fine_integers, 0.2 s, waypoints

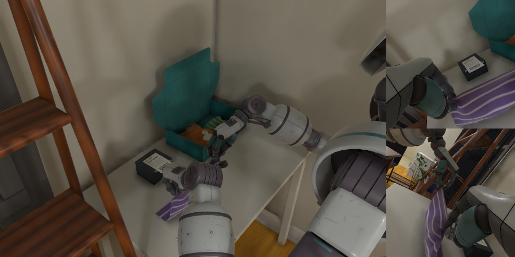R 604 -12 156, 10 41 -91, 21 88 42, 0, tips 22 53 151, 31 70 154, 6 65 152. L 587 230 168, 20 -11 -97, -98 -2 -20, 0, tips 22 -51 152, 29 -68 155, 7 -61 153. Base. Camera 7 776 999, 55 -60 -58, -74 -67 -1
60379,-1201,15588,3501,29952,6544,0,2215,5302,15104,3092,6990,15407,566,6546,15205,58729,22998,16795,-21767,21545,-3430,0,2249,-5060,15249,2904,-6753,15469,666,-6115,15325,0,0,0

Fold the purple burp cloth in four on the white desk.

59013,-1147,14429,3461,29899,6764,0,2420,6870,14489,2910,5634,14895,593,6299,15088,57293,22963,15578,-21824,21602,-3233,70,2432,-7143,14432,2898,-5247,14832,600,-5685,15010,78,-52,-1
